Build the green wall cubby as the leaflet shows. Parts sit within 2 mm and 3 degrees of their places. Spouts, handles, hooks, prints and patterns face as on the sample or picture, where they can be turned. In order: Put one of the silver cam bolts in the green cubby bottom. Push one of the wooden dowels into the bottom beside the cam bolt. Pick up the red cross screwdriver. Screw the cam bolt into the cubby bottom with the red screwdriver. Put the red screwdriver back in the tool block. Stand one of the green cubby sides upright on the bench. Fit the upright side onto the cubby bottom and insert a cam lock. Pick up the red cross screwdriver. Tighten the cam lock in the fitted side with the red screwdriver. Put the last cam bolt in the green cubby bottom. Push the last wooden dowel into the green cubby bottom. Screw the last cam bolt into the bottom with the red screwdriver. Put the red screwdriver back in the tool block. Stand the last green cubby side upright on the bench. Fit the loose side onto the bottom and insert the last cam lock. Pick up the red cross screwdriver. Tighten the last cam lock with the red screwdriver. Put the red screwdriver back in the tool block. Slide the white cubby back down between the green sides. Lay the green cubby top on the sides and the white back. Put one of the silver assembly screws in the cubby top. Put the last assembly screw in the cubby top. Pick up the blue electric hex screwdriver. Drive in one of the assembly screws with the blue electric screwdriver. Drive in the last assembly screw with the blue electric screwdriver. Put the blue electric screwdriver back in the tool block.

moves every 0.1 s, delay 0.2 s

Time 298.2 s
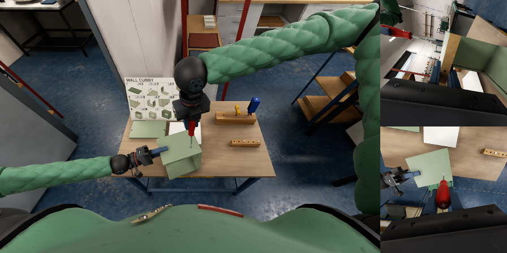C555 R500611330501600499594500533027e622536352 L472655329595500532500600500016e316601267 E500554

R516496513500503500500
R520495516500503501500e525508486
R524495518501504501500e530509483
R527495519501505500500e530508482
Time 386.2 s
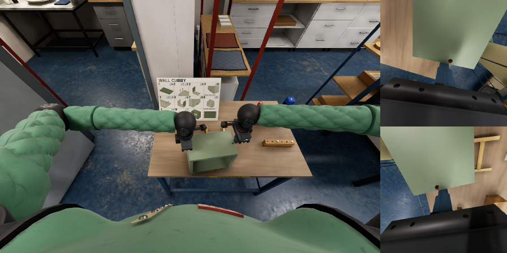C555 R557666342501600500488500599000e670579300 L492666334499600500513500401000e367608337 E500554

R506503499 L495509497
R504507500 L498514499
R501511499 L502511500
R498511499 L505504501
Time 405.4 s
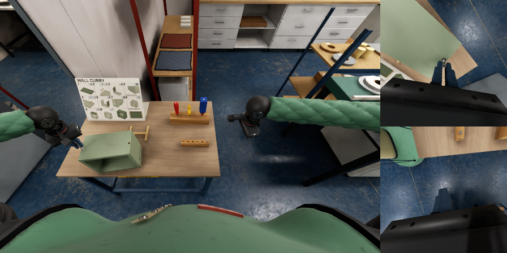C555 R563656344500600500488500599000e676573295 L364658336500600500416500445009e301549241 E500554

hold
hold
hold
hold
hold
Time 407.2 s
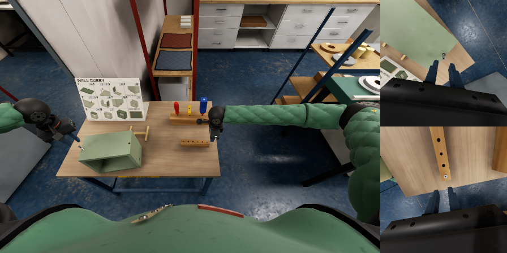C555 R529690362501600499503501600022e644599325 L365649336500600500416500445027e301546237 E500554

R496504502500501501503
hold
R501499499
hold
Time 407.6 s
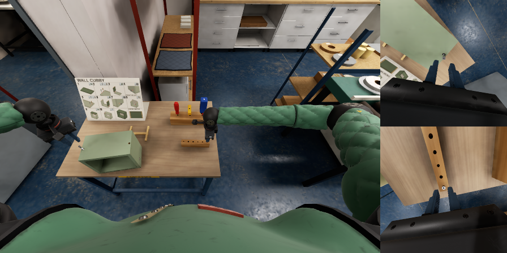C555 R525693363500600499505501600025e641602327 L365648336500600500416500445027e301546237 E500554

hold
hold
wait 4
R503499499
hold
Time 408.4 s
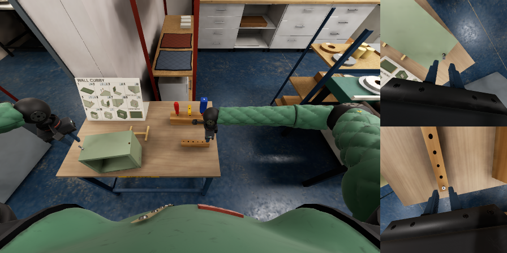C555 R525693364500600499505501600025e641602327 L365648336500600500416500445027e301546237 E500554

hold
hold
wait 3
R501501499
R501504499
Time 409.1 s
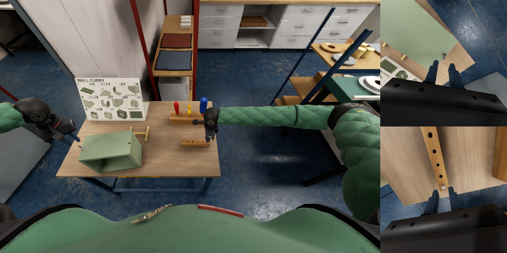C555 R526693364500600499505501600025e641602327 L365648336500600500416500445027e301546237 E500554

R502508499
R502512499501500500500
R502514498
R502514498
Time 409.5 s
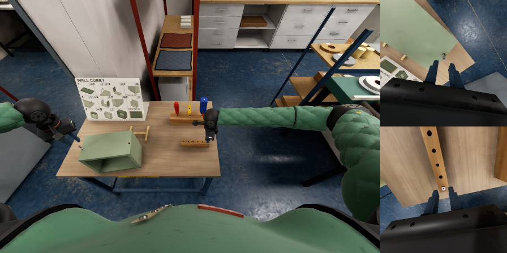C555 R526697364500600500505500600025e641603326 L365648336500600500416500445027e301546237 E500554

R501510499
R501504499
hold
hold
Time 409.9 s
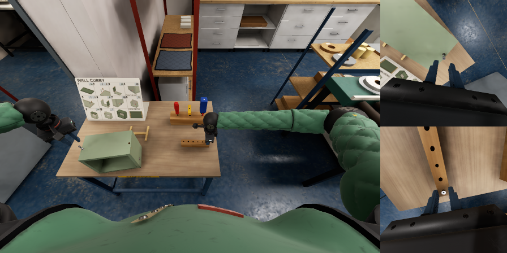C555 R526702363500600500505500600025e640606326 L365648336500600500416500445027e301546237 E500554

R501499499500500500476
hold
hold
hold
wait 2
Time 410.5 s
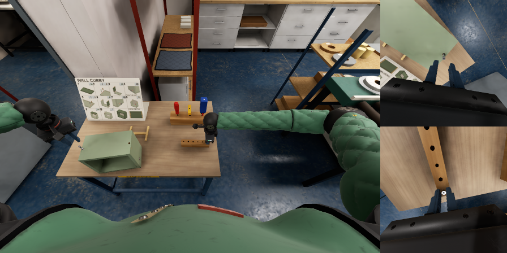C555 R526702363500600500505500600009e640606325 L365648336500600500416500445027e301546237 E500554

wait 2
R501494499
R501488499
R501478499
R499470499
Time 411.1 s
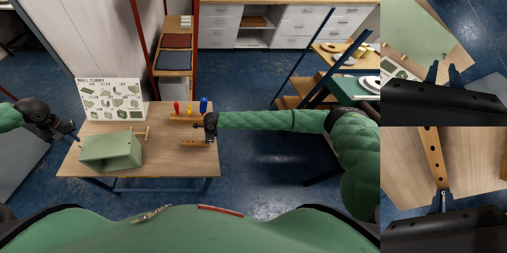C555 R527700363500600500505500600008e640605326 L365648336500600500416500445027e301546237 E500554

R488465496e493488512
R475466493e483491519
R459472490
R446477488
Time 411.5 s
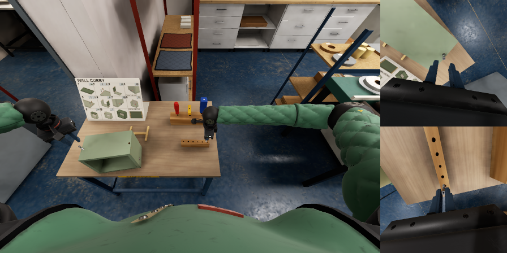C555 R522688362500600500505500600008e641601327 L365648336500600500416500445027e301546237 E500554

R439478486
R441479486
R441478485e445505527
R441477485
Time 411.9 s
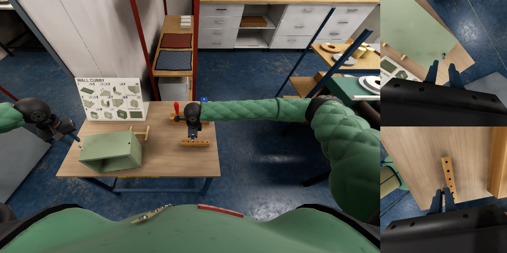C555 R496677357500600500505500600008e620604341 L365649336500600500416500445027e302546237 E500554

R440477485
R441478486
R441478486 L501498499
R441478486e436498515
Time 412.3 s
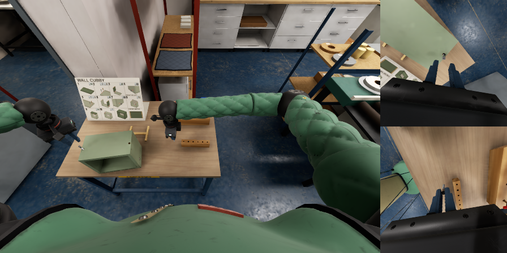C555 R473669352500600500505500600008e602605349 L365648336500600500416500445027e302546237 E500554

R441478486
R442478486
R443479486
R447480487
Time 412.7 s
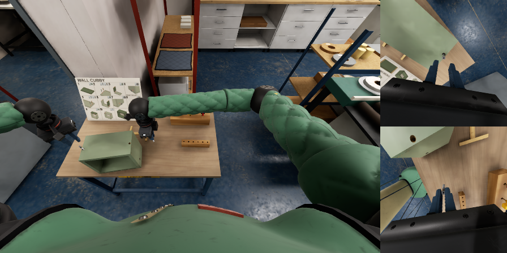C555 R447660347500600500505500600008e576605356 L365649336500600500416500445027e302546237 E500554

R456483489
R467486491
R481491494
R492495497
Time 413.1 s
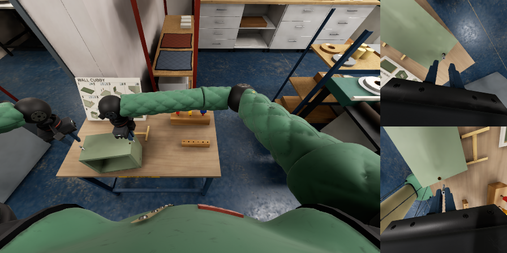C555 R426653343500600500505500600008e553604357 L366649336500600500416500445027e303546237 E500554

hold
hold
hold
hold
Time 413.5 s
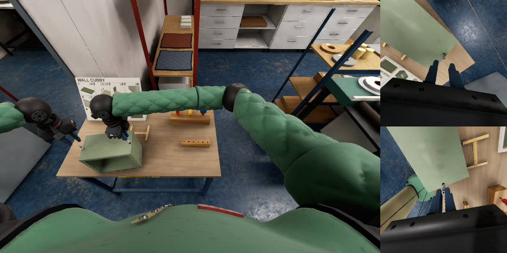C555 R422651342500600500505500600008e547603357 L366648336500600500416500445027e303546237 E500554

hold
hold
hold
R502500498
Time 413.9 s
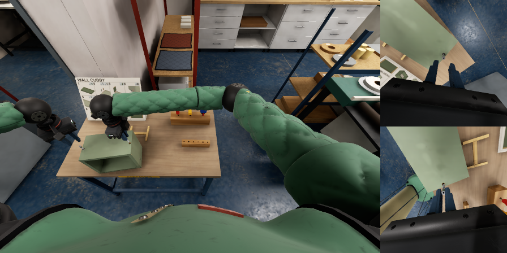C555 R422652342500600500505500600008e547603357 L366649336500600500416500445027e303546237 E500554

R502501498
R503503497
R503505497
R502506498
R501507499
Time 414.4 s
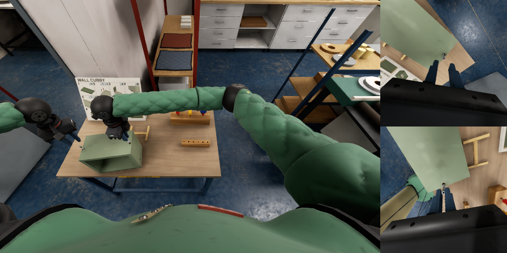C555 R422653341500600500505500600008e548604357 L366649336500600500416500445027e303546237 E500554

R501509499e495501499
R501509499500502500500
R501506499500517500500
R501503498500533500500
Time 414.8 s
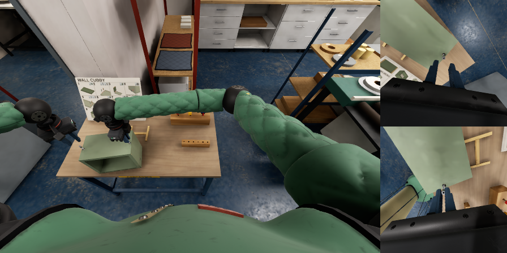C555 R423657341500600500505500600008e548605357 L366649336500600500416500445027e303546237 E500554

R501502498500543500500
R501502498500548500500
R501502498500542500500
R501502498500533500500
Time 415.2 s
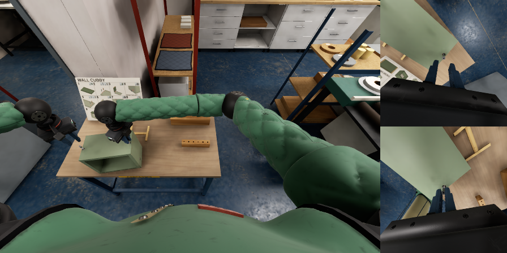C555 R422658341500600500545500589008e548612353 L366649336500600500416500445027e303546237 E500554

R501502499501521500500
R501501499501510500500
R501501498500504500500
hold
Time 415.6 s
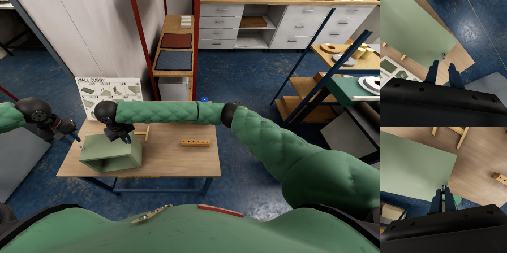C555 R422658342500600500583500556008e547620348 L366649336500600500416500445027e302546237 E500554

hold
hold
R501500499
R501499499500500500518
hold
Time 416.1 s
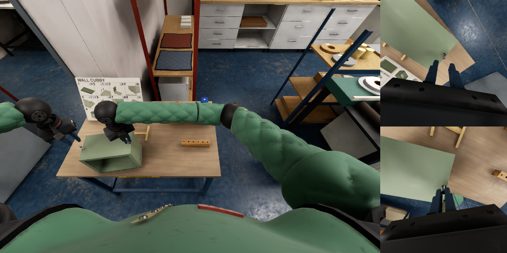C555 R422658341500600500584500555008e547621348 L366649336500600500416500445027e302546237 E500554

hold
hold
hold
hold
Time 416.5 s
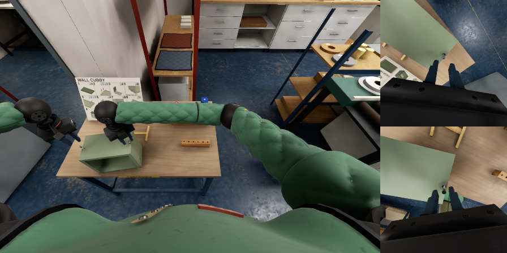C555 R422659341500600500584500555026e547621348 L366649336500600500416500445027e303546237 E500554

R501496498
R501492498
R501487499e494490506
R502482500e496481511
R510480506500498500500e503479512
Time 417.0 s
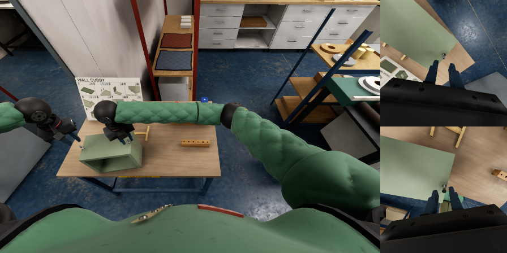C555 R422656341500600500584500555026e547619349 L366648336500600500416500445027e303546237 E500554

R520480514500495500506
R535487524500490500500
R547496532500487500511
R553500537500486500500
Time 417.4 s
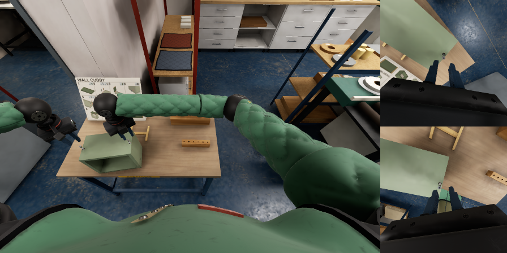C555 R426650344500600500582500558026e552613353 L366649336500600500416500445027e303546237 E500554

R553500538500486500505
R552500537500486500500
R550500536500485500504e544483502
R550500536500485500500e543482500
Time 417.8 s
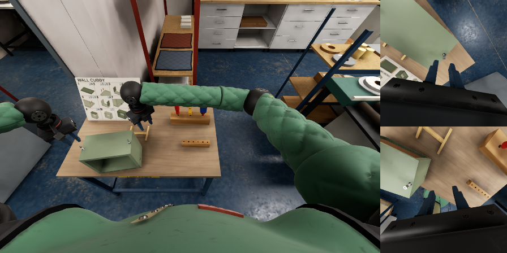C555 R450649361500600500566500575042e579606355 L366648336500600500416500445027e302546237 E500554

R551500536500486500505e541484497
R553500538500486500500
R553501538500486500505
R553500537500486500500
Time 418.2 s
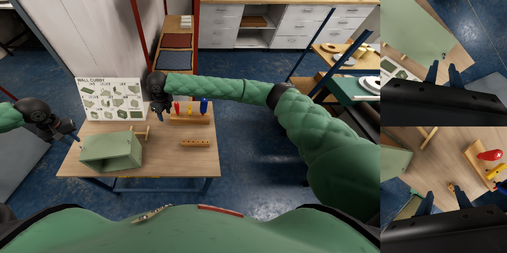C555 R472650377499600500548500588051e599598353 L365648336500600500416500445027e302546237 E500554

R552500537501486500505
R551500537501485499500
R551500537500485499504e525485494
R548500534500486500500e523486494
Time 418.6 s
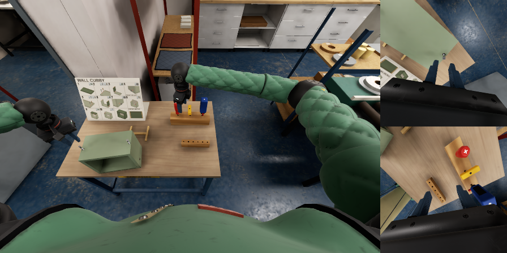C555 R495651394499600500528500596061e615592348 L365648335500600500416500445027e301546236 E500554

R547500533500487500500
R539500527500490500500
R530499520501492500500
R517499511501495500500
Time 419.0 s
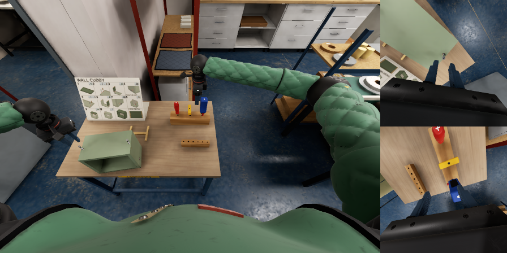C555 R515651408500600500508501600065e626587345 L365648335500600500416500445027e301545236 E500554

R509499505500498500503
hold
hold
hold
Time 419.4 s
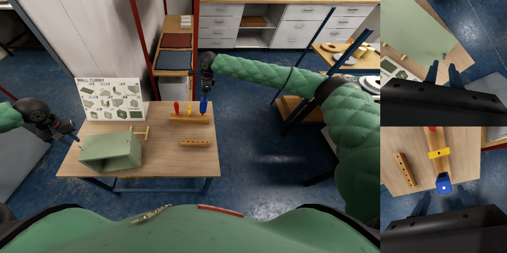C555 R521651413500600500502500600065e627586344 L365648335500600500416500445027e301545236 E500554

R501498499
hold
hold
hold
R501503499
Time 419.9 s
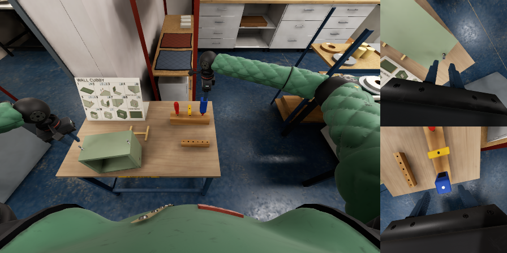C555 R521651413500600500502500600068e628586344 L365648335500600500416500445027e301546236 E500554

R501508499
R501516498
R501523498501500500500
R502528499
R502528499e491512500
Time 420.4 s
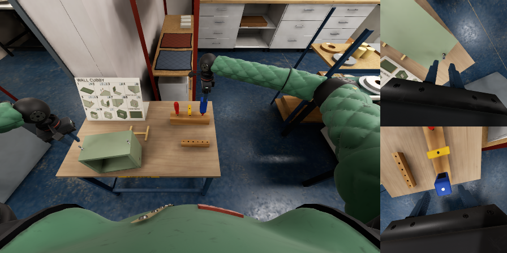C555 R521655413500600500502500600068e627588343 L365648335500600500416500445027e301546236 E500554

R501523498e492509501
R501517498
R501509499
R501503499
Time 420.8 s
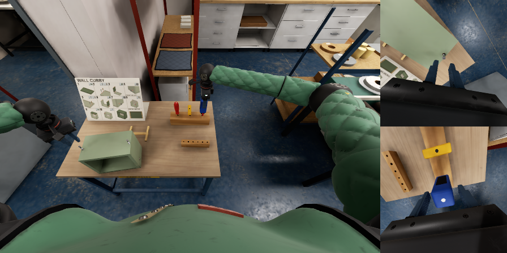C555 R521668413500600500502500600068e626594342 L365648335500600500416500445027e301546236 E500554

hold
hold
R501498499500500501460
R501498499500500501460
